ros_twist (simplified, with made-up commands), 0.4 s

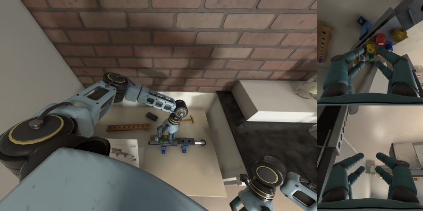R 191 -268 1063, -61 -20 -76, 31 -95 0, 26, tips 18 -21 131, 19 21 131, -19 20 131, -19 -21 131. L 351 137 980, -40 14 -91, -33 -95 0, 26, tips 19 21 131, 19 -21 131, -19 -20 131, -19 21 131. Base. Camera 118 37 1617, 52 31 -80, 50 -86 0

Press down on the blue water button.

right_twist: {linear: {x: 0.000, y: 0.000, z: 0.000}, angular: {x: 0.00, y: 0.00, z: 0.00}}
right_gripper: {position: 0.026}
right_thumb: {thumb_x: 0.000, thumb_y: 0.000, thumb_z: 0.000}
right_index: {index_x: 0.000, index_y: 0.000, index_z: 0.000}
right_middle: {middle_x: 0.000, middle_y: 0.000, middle_z: 0.000}
right_ring: {ring_x: 0.000, ring_y: 0.000, ring_z: 0.000}
left_twist: {linear: {x: -0.003, y: -0.009, z: 0.038}, angular: {x: 0.00, y: 0.00, z: 0.00}}
left_gripper: {position: 0.025}
left_thumb: {thumb_x: 0.000, thumb_y: 0.000, thumb_z: 0.000}
left_index: {index_x: 0.000, index_y: 0.000, index_z: 0.000}
left_middle: {middle_x: 0.000, middle_y: 0.000, middle_z: 0.000}
left_ring: {ring_x: 0.000, ring_y: 0.000, ring_z: 0.000}
cmd_vel: {linear: {x: 0.000, y: 0.000}, angular: {z: 0.000}}
